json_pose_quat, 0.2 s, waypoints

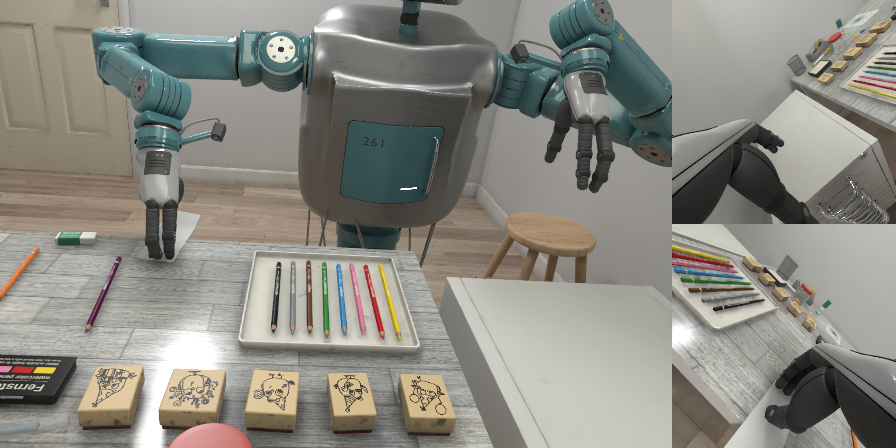R 526 -383 15, 0 0 -100, 100 8 0, 26, tips 15 27 124, 21 67 125, 4 68 125. L 510 200 167, 0 0 -100, -100 0 0, 96, tips 15 12 123, 21 -106 124, 4 -106 125. Camera 1203 -201 380, -90 9 -42, 5 99 9
{"right": {"position": [0.526, -0.383, 0.015], "rotation": [0.001, 0.679, 0.734, 0.002], "gripper": 0.026, "thumb": [0.015, 0.027, 0.124], "index": [0.021, 0.067, 0.125], "middle": [0.004, 0.068, 0.125]}, "left": {"position": [0.510, 0.200, 0.167], "rotation": [0.000, -0.707, 0.707, 0.000], "gripper": 0.096, "thumb": [0.015, 0.012, 0.123], "index": [0.021, -0.106, 0.124], "middle": [0.004, -0.106, 0.125]}}

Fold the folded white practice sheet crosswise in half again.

{"right": {"position": [0.528, -0.385, 0.011], "rotation": [0.003, 0.667, 0.745, 0.004], "gripper": 0.019, "thumb": [0.016, 0.032, 0.123], "index": [0.021, 0.066, 0.125], "middle": [0.004, 0.066, 0.125]}, "left": {"position": [0.510, 0.200, 0.166]}}
